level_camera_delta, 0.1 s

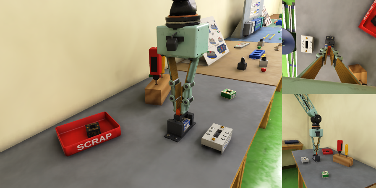R 107 300 567, 0 100 0, -78 0 62, 11. Base. Camera 393, -3 41 91, 100 6 0

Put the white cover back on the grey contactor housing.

R500504500500500500489 B500500500
